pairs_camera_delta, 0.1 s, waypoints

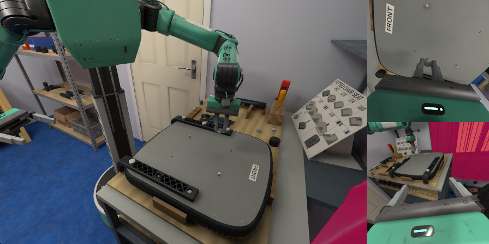R -483 27 544, 96 25 7, -8 52 -85, 110. L 144 25 634, 2 86 51, -94 -16 30, 20. Base. Camera 523, -1 -86 -51

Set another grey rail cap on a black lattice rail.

R: position x=+0 y=+0 z=+0 rotation rx=+0.0 ry=-0.3 rz=-0.4 | L: position x=-67 y=+29 z=-33 rotation rx=-0.5 ry=-0.1 rz=+0.1 grip=-20 | base forward=+0 left=+0 turn_left=+0.0
